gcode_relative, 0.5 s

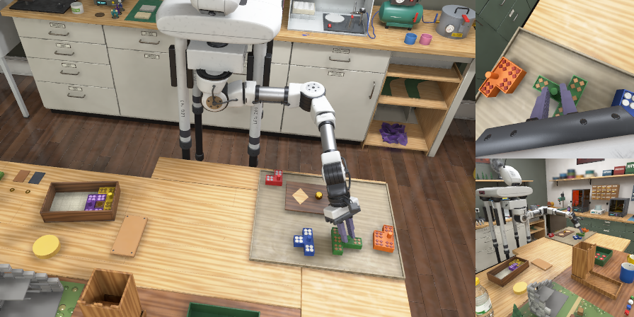R 671 507 48, 40 35 -85, 63 -77 -2, 21. Base. Camera 1516 209 1137, -73 -6 -68, -12 99 3

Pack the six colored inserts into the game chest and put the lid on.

G91 G1 X0.5 Y-0.4 Z14.8 A0.0 B0.0 C0.0 S0.0
